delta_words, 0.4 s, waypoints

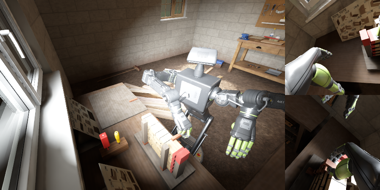R 202 602 460, 0 100 0, 52 0 -85, 11, tips 14 33 124, 24 60 125, 6 59 125, -10 43 56, -22 41 51. L 383 535 349, 0 100 0, 55 0 84, 96, tips 15 12 123, 21 -106 124, 4 -106 125, -13 -107 122, -28 -104 102. Base. Camera 896, -2 59 81, 100 3 0

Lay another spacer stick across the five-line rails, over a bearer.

R left 26 down 16 near 21 ccw 1 tipright 1 close 11t501514495i499494498m499493497r500499500l501500500 L left 1 B500500500
